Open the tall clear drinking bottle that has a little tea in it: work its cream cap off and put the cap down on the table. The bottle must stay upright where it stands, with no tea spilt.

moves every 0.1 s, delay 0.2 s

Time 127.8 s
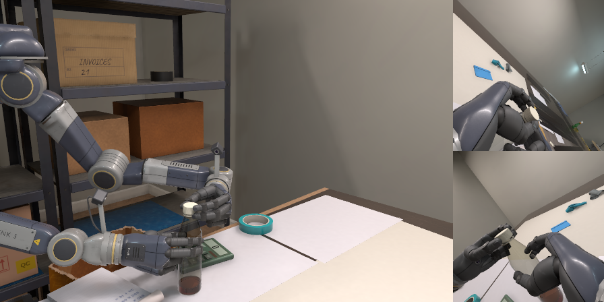C513 R483594437570526567571486431040t525524623i524580625m507578625r490543556l478542551e353569418 L486575438432501426426500568021t516472623i523434625m505437624r490459558l479460553e424572498

Lt506447465r500499499l500499499
hold
hold
L499497501499495499500r499498499
L499497502499490499500
L498497503499488499500e477513503
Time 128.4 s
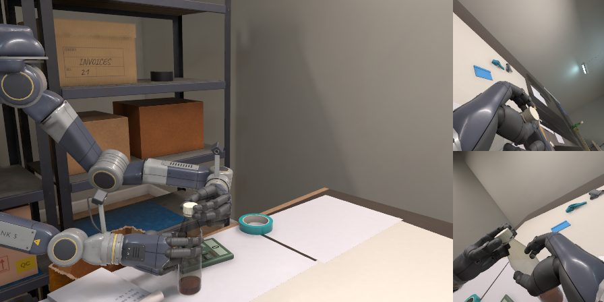C513 R483594437570526567571486431040t525524623i524580625m507578625r490543556l478542551e353569418 L486575438432501426426499568021t516472623i523434625m505437624r490458556l478458551e424572498

L498497504499487499500
L499497504499487500500t505449467i496534483m500527484
L499497503499487500500
L499498503500486499500m500529483
L499498503500485499500
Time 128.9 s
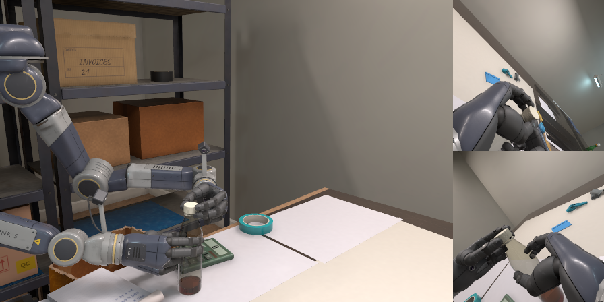C513 R483594437569526567572486432040t525524623i524580625m507578625r490543556l478542551e354569417 L486575439449501414414500551021t516470623i523433626m505436625r490457556l478458551e412579498

L500499503t507452469i493527486m501533478
L501500502499495499500t507454471i494522489m501536476
Lm502533479
Lt507456472i494524488
Lt505465482i496519491m504529484
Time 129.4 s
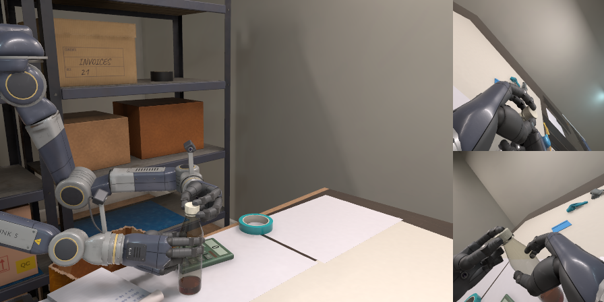C513 R483594437569526568572486432041t525524623i524581626m507579625r490543556l478542551e354568417 L485574439464500407407500536015t514466621i525440624m502432628r490457556l478458551e402583495

L501501500t502487496i499507498m502510497
Lt500501500i500499500m501500500
L500501498t500501500i500498500m500498500
L500501497501500500500t501499499i500499500m501501499
L500502497502505500500t501498499i500498500m500500499
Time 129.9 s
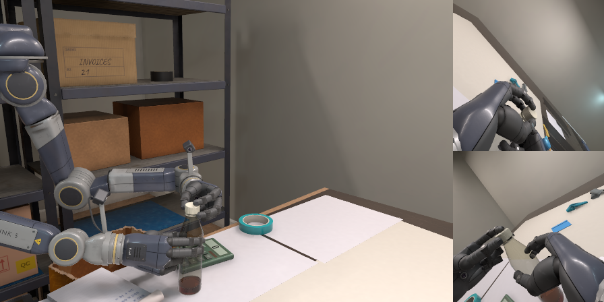C513 R483594437569526567572486432040t525525623i524581626m507578625r490543556l478542551e354568417 L485574439464500407407501536018t513468622i525439624m501430628r490457556l478458551e402584495

L501503497502509499500t501504500i500492501m501495499r500501501l500501501
L502503497502513499500t502513502i501482501m503489498r500501502
L501503497503515499500t503516502i500480500m504492498r500502506l501502505
L501502497503515498500t502510502i498488500m503497499r500501504l501501503
L501502497503514498500t501503500i498499500m502501499r500501507l501502504
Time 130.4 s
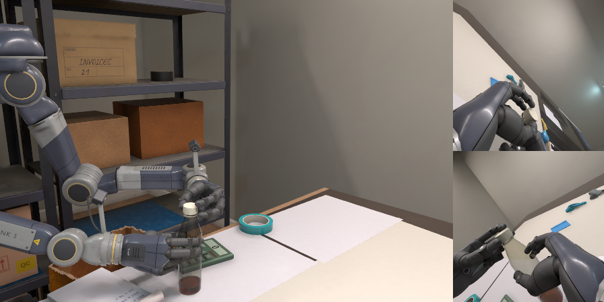C513 R483594437569526567571486431040t525524623i524580625m507578625r490543556l478542551e354569417 L486574439454502411411501546034t513476623i525430625m502424627r490458557l478459552e409581497

L501501497502514499500i499504501m501502500l501501504
L501500498502514499500t500499500r500501503
L501500498502512499500r500500502
L501500499502508499500l500500501
L500500499501504499500r500500501
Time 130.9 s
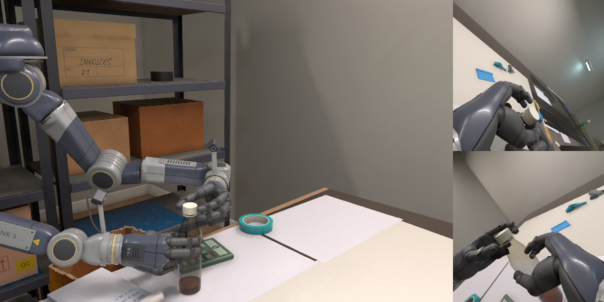C513 R483594437570526567571486431040t525524623i524580625m507578625r490543556l478542551e353569417 L485575438432507427427501568048t515485624i524422626m506422626r490459565l479461558e425571499

hold
hold
hold
hold
hold
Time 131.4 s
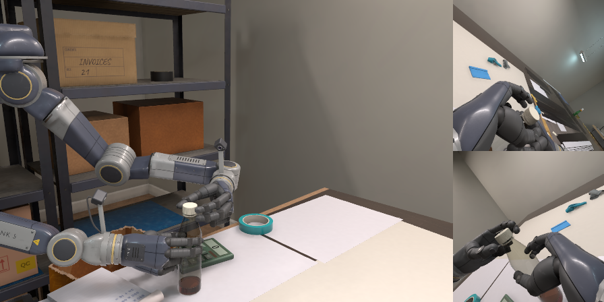C513 R483594437570526567571486431040t525524623i524580625m507578625r490543556l478542551e353569418 L486575438427509433432501574048t515485624i524422626m506422626r490460566l478462559e430568498

L500501500
hold
L500501500
hold
hold
Li500501500m500501500
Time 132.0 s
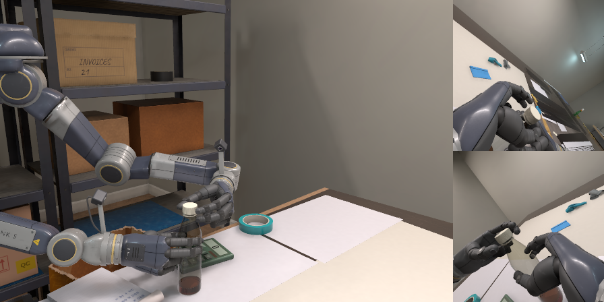C513 R483594437570526567571486431040t525524623i524580625m507578625r490543556l478542551e353569418 L486576438427509433432501574048t515485624i524422626m506422626r490460566l478462559e430567498

Lt500490499i500506499m500505499r500500499l500499500
Lt500497500i500502500m500502500r500501500
Lt501487498i499507499m500507498r500500499l501499499
Lt500499500i500503500m500504500r500500501l501500500
Lt500498501i500504500m500504500
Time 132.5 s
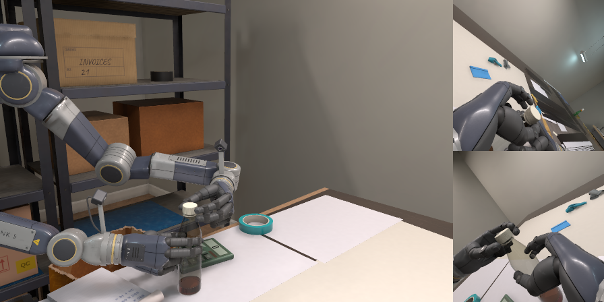C513 R483594437570526567571486431040t525524623i524580625m507578625r490543556l478542551e353569418 L486576438427509433432501574039t515479624i524426625m506425625r490460566l478461559e430567498

Lt499505501i501503500m500503501
Li500504500m500504500
Li500504500m500504500
Lt500493499i500501500m500502499r500500499
Lt502472493i499510497m500510496r500500497l500500499
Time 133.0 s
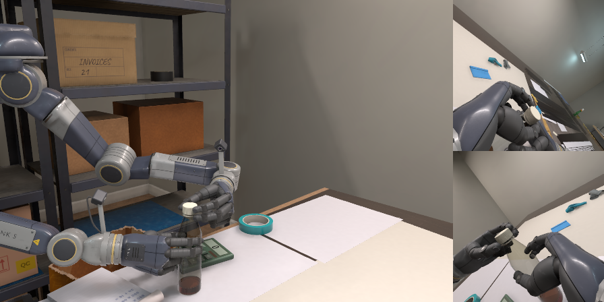C513 R483594437570526567571486431040t525524623i524580625m507578625r490543556l478542551e353569418 L486576438427509433432501574033t515480624i524432625m506433625r490460567l479461559e430567498

Lt506453479i497521492m499519490l500500497
Lt509445465i496530486m499525486r500500497
L500499501t508448466r500500497l501499497
Lt508447466i496532486m500526487r500500497
Lt508447465i497533485m499526486r500500497l501499498
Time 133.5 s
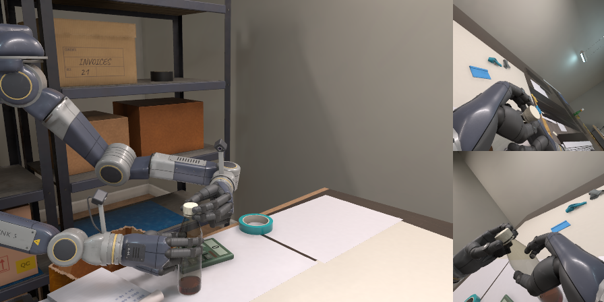C513 R483594437570526567571486431040t525524623i524581625m507578625r490543556l478542551e353569418 L486576438427509433432501574022t515472623i522433625m506437623r490460563l479461556e430568498

Lr500500497l500500498
hold
Lt508446464i496532485r500499497l500500498
hold
hold
